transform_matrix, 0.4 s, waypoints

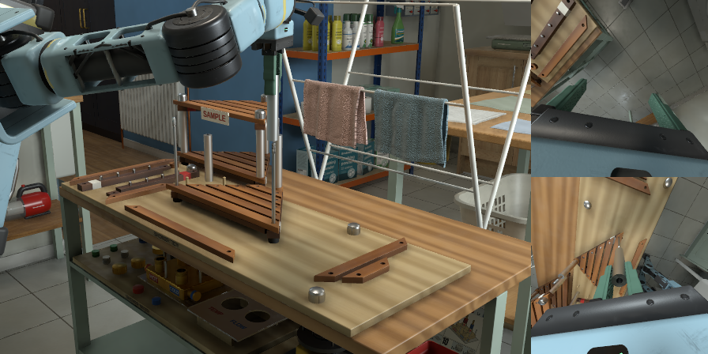R 440 -455 328, -1 1 -100, -92 -40 0, 20. L 409 368 273, 0 1 -100, -50 87 0, 110. Base. Camera -451 -1232 510, 71 64 -29, 67 -75 0
right matrix: 0.401 -0.916 -0.007 0.440 -0.916 -0.401 0.011 -0.455 -0.013 0.002 -1.000 0.328; gripper: 0.020
left matrix: -0.866 -0.501 0.002 0.409 -0.501 0.866 0.006 0.368 -0.005 0.004 -1.000 0.273; gripper: 0.110
base: 0.000 0.000 0.000

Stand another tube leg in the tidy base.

right matrix: 0.402 -0.916 -0.001 0.440 -0.916 -0.402 0.004 -0.456 -0.004 -0.001 -1.000 0.315; gripper: 0.000
